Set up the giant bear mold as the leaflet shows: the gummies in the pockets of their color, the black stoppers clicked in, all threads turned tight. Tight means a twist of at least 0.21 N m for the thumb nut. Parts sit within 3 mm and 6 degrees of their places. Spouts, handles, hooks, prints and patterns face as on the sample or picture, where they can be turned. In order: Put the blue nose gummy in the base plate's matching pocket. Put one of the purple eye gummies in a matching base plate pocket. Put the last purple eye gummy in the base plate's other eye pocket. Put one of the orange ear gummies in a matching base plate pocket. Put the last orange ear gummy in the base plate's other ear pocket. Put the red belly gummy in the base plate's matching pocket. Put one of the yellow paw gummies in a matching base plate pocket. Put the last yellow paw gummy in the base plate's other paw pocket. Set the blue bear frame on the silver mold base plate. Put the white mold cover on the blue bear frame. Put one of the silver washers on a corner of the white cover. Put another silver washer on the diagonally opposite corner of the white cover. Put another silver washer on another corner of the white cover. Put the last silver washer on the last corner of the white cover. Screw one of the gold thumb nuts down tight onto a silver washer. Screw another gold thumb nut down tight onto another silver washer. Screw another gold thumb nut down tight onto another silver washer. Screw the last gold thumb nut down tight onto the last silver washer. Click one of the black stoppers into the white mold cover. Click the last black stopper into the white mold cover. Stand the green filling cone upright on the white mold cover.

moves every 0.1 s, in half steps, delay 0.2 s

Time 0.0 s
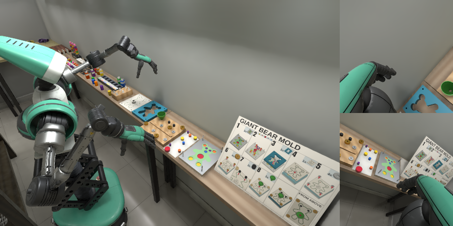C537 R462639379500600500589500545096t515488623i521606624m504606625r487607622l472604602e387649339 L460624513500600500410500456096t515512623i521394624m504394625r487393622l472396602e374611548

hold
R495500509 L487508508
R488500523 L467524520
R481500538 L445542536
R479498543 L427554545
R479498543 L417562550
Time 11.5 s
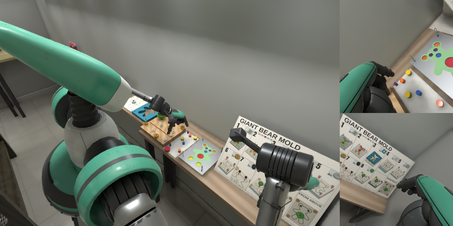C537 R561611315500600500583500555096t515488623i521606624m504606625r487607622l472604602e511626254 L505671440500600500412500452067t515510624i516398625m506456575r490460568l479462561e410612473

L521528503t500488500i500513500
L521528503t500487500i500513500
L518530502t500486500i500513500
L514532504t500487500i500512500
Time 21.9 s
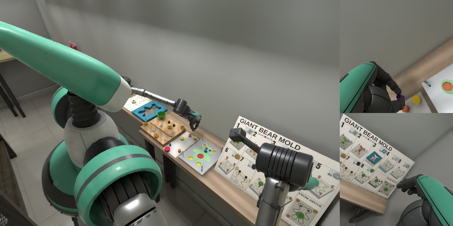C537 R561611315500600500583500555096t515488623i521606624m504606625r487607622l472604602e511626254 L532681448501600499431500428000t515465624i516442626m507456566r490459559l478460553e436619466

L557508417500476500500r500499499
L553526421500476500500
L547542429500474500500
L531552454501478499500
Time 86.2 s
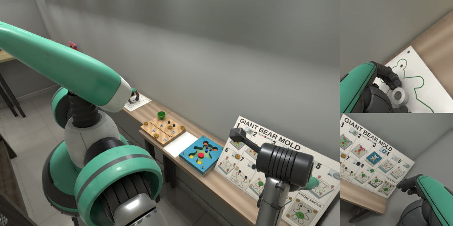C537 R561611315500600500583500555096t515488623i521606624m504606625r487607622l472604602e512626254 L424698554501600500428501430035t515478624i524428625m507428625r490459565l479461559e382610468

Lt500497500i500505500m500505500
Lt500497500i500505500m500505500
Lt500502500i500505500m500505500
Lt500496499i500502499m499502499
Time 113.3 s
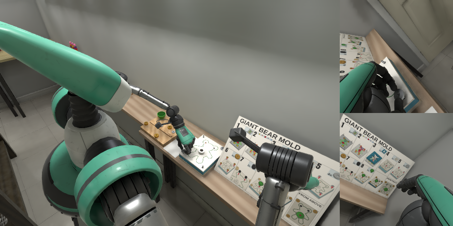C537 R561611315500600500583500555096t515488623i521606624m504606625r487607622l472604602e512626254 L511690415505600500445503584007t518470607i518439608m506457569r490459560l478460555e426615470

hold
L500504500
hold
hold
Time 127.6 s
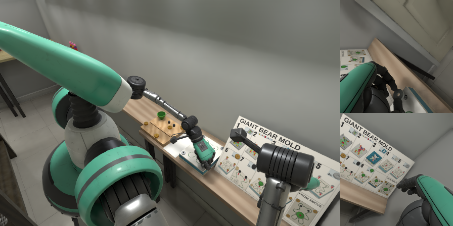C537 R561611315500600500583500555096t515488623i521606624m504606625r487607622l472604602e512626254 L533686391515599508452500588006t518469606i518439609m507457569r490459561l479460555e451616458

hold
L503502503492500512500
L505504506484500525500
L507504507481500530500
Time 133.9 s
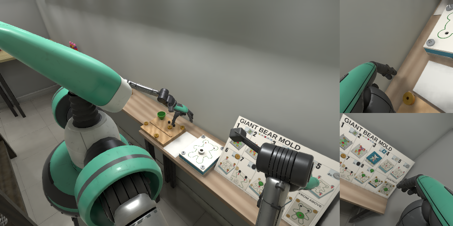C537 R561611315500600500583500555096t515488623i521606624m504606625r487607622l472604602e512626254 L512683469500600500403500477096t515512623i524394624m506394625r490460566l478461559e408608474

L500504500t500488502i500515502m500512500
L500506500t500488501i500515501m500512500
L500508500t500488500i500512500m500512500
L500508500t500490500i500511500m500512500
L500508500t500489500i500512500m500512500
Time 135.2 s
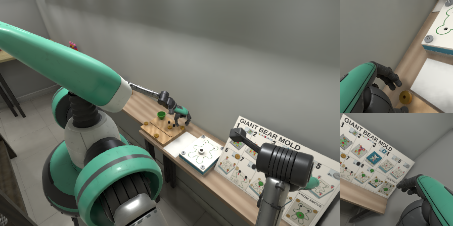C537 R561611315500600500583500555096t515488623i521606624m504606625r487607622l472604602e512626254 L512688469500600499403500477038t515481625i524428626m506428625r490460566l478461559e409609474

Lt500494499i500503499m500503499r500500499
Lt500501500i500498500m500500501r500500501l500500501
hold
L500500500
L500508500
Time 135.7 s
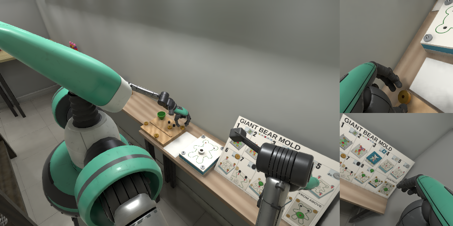C537 R561611315500600500583500555096t515488623i521606624m504606625r487607622l472604602e512626254 L512688469500600499403500477031t515476624i524430625m506429625r490460566l479461559e409609473

L501518499m500500499
L501524499
L501524499
L500516500
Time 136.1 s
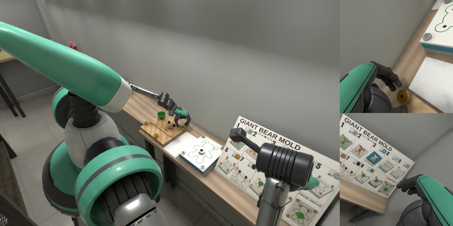C537 R561611315500600500583500555096t515488623i521606624m504606625r487607622l472604602e512626254 L512691469500600500403500477034t515478624i523429625m506429625r490460566l479461560e410611473

hold
hold
Lt500499500i500501500m500501500
Lt500496500i500504500m500504500
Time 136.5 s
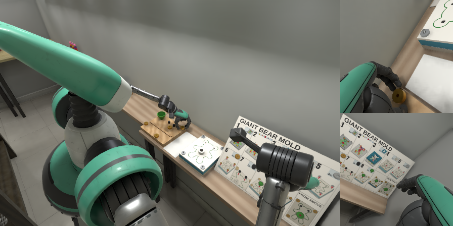C537 R561611315500600500583500555096t515488623i521606624m504606625r487607622l472604602e512626254 L512693469500600499403500477033t515478624i523429625m506429625r490460566l479461560e410612473

hold
Lt500496500i500504500m500504500
Lt500497500i500504500m500504500
Lt499497500m500504500
Lt499497500i500504500m500504500
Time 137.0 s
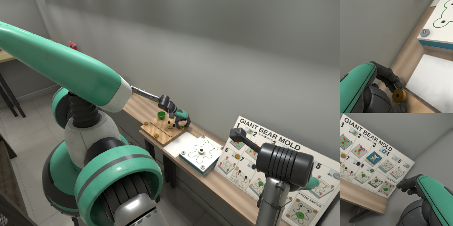C537 R561611315500600500583500555096t515488623i521606624m504606625r487607622l472604602e512626254 L512693469500600499403500477024t516473624i523434625m506434625r490460566l479461560e410612473

Lt500502500i500499500m500502500
Lt501497499i500501499r500500499l500500499
Lt501492498i500502499m500502499r500500497l500500497
L500498500t501491498i500503499l501500497
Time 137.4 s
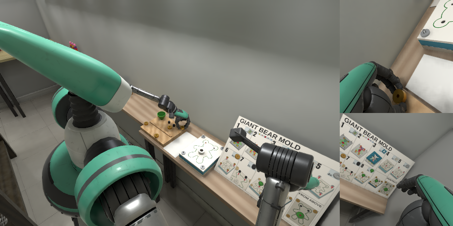C537 R561611315500600500583500555096t515488623i521606624m504606625r487607622l472604602e512626254 L512693469500600499403500477023t515473624i523435625m506436625r490460566l479461559e410612473

L499478499500494500500m500503499r500500497
L499456496500488500500i499504500r500500497l501499497
L500446482499478499500
L499450466500470500500t500492498i499505499m500504498r500500497
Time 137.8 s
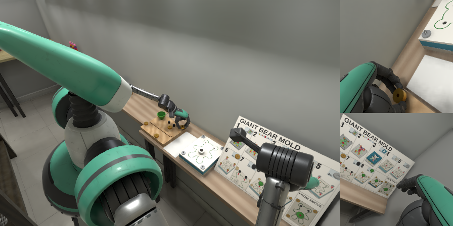C537 R561611315500600500583500555096t515488623i521606624m504606625r487607622l472604602e512626254 L512689468500600499404500473021t516472624i524435625m506436625r490460563l479461556e409611473

L499462450500464500500t500491498m500505498r500500497l500500498e514492501
L499474442500464500500l500500498
L500486433500464500500t501490498i500505499r500499497l500500498
L498492429500464500500l500499498
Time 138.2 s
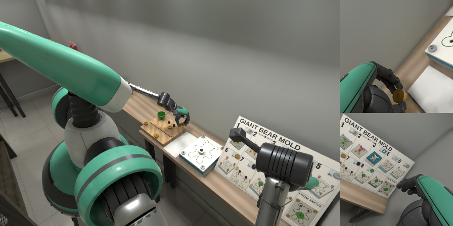C537 R561611315500600500583500555096t515488623i521606624m504606625r487607622l472604602e512626254 L512681460501600499412500452020t515472624i523436625m506437625r491460559l479460553e411609474

L499496423500464500500
L497498422500464500500r499499499
L497500422499464501500
L497500422499464501500e576516478
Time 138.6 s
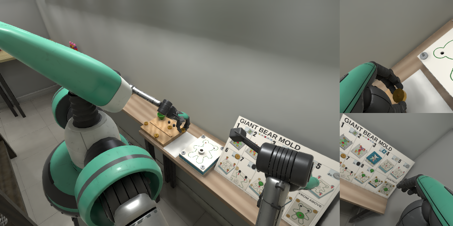C537 R561611315500600500583500555096t515488623i521606624m504606625r487607622l472604602e512626254 L511680443501600499429500429020t515471624i524436625m506436625r490459557l479459552e421613472

L497500422500464503500i499506498r500499499l500499499
L497498422501464501500
L497500422500464500500
L497500425500464500500
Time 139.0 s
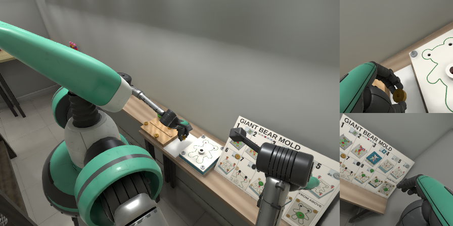C537 R561611315500600500583500555096t515488623i521606624m504606625r487607622l472604602e512626254 L510680429500600499447499415020t515471624i524436625m506437625r490458556l478458551e436617467

L498508435500466500500
L497516449499470501500e553518461
L499514472500482500500e534502475
hold
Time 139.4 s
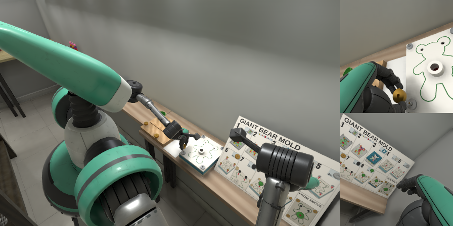C537 R561611315500600500583500555096t515488623i521606624m504606625r487607622l472604602e512626254 L510682416501600499468499405020t515472624i524436625m506437625r490458556l478458551e448623458

hold
L499500501499500501500
hold
hold
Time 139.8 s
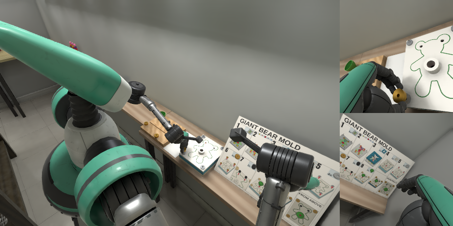C537 R561611315500600500583500555096t515488623i521606624m504606625r487607622l472604602e512626254 L510683415501600499471500404020t515472624i524436625m506437625r490458556l478458551e450622457

L500502500502500496500
L499506501500500492500
L497510503500500492500
L497510503
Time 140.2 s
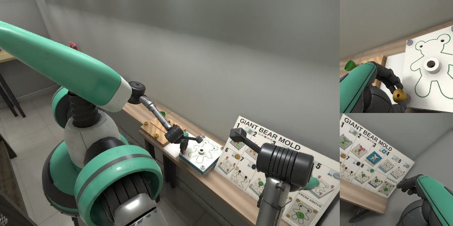C537 R561611315500600500583500555096t515488623i521606624m504606625r487607622l472604602e512626254 L510683415503600500472500404020t515472624i524436625m506437625r490458556l478458551e450623457

L499512501
L500514500
hold
hold
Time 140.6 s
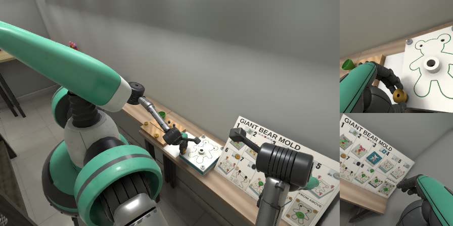C537 R561611315500600500583500555096t515488623i521606624m504606625r487607622l472604602e512626254 L510686415505600499471501404020t516472624i524436625m506437625r490458556l478458551e449624457

hold
L500502500500516500500
L500502500500536500500
L500502503500570500500e458466537
L500502503500598500500
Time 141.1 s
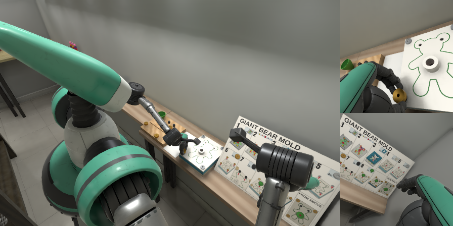C537 R561611315500600500583500555096t515488623i521606624m504606625r487607622l472604602e512626254 L510686415505600499465501406020t516472624i524436625m506437624r490458556l478458551e447623459

L500502503500614500500e419444553
L501502501500618500500
L501504501500618500500
L500504500500616500500m500502500r500499500e443444524
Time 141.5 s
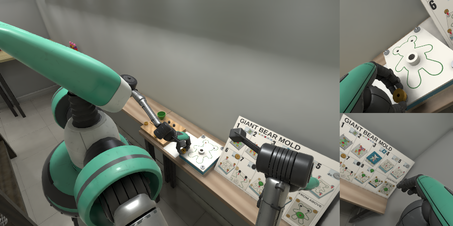C537 R561611315500600500583500555096t515488623i521606624m504606625r487607622l472604602e512626254 L510686415503600497415501447020t516472624i524436625m506438624r490458556l478458551e433613469

L500502500500600500500
L500502500499584501500
L499504499497574500500
L500502500497564500500e530438489
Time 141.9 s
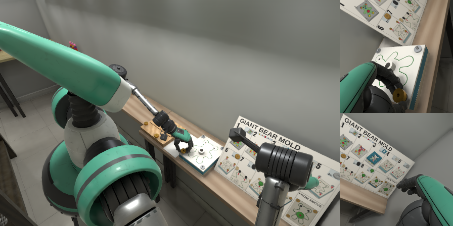C537 R561611315500600500583500555096t515488623i521606624m504606625r487607622l472604602e512626254 L510686415500600496403501525020t516471624i524436625m506437625r490457556l478458551e426602472

L501502501500554500500e526470490
L501502501500548500500e507510499
L500504500500546500500e496550504
L500502500500548500500e488564505
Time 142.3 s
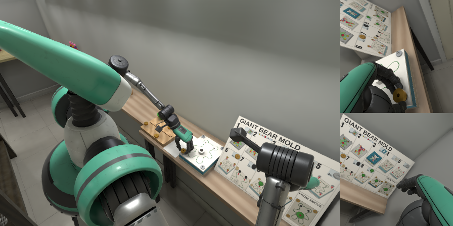C537 R561611315500600500583500555096t515488623i521606624m504606625r487607622l472604602e511626254 L510686415499600496418501557020t516471624i524436625m506437625r490457556l478458551e431595470

L500504500500566500500e500578497
L500504500499590501500
L499502499499606501500
L500502497499614501500
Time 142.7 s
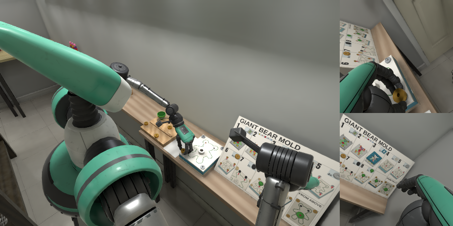C537 R561611315500600500583500555096t515488623i521606624m504606625r487607622l472604602e512626254 L510686415498600497447501585020t516471624i524436625m506437625r490457556l478458551e431609470

L500502497499618501500e591520451
L499502496499618501500
L497502497500618500500e593502436
L497502497501618501500e585492433
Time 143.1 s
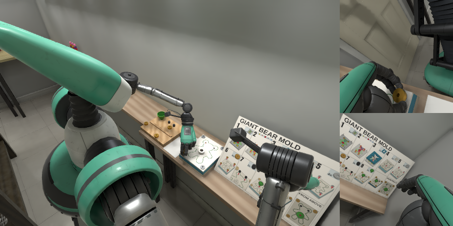C537 R561611315500600500583500555096t515488623i521606624m504606625r487607622l472604602e512626254 L510686415496600499532502595020t516471624i524436625m506437625r490457556l478458551e448614461

L499502499503604500500e572484439
L499502499501580501500
L497500500501550501500
Lt498490497
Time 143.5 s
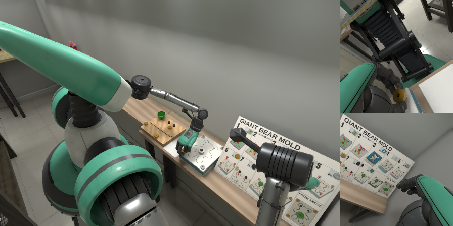C537 R561611315500600500583500555096t515488623i521606624m504606625r487607622l472604602e512626254 L510686414497600501583502556020t517471624i524436625m506437625r490457556l478458551e462612450

L499502501503506500500
hold
hold
L499500501497504497500t500493498i499504499m500502499
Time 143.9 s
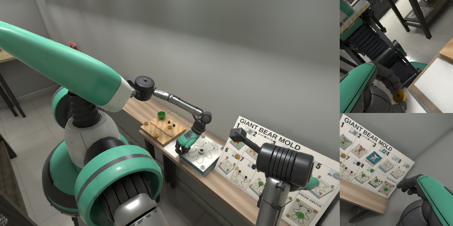C537 R561611315500600500583500555096t515488623i521606624m504606625r487607622l472604602e512626254 L510686415497600502590502543020t515471624i524436625m506437625r490457556l478458551e463612448

L500498503495508494500t500498500i500501500m500501500
L500498503496502493500t500501500i500499500m500499500
L500498503499488496500t500501500i500498500m500498500
L499500501500450500500t500502500i500498500m500498500e473498527
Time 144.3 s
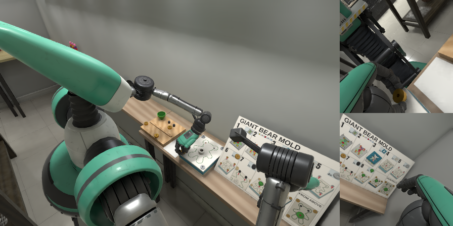C537 R561611315500600500583500555096t515488623i521606624m504606625r487607622l472604602e512626254 L510686415499600500592501540021t516472624i524435625m506437625r490457556l478458551e462612450

L499500501500412500500t500502500i500498500m500498500
L500500503500388500500e430500560
L498500504500384500500
L499498501499382499500t500499500e413492559
